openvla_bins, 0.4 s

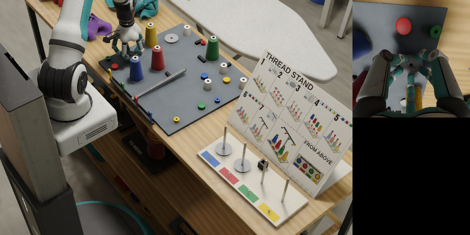R -185 -256 2107, 1 68 74, 25 -71 65, 41, tips 0 -27 145, 27 -12 146, 16 23 146, -18 24 146, -28 -8 146. Base. Camera 2259, 0 -67 -74

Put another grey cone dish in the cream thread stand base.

143 106 73 128 128 128 42 128 131 127 124 129 126 126 125 127 130 125 126 132 129 127 128 128 128
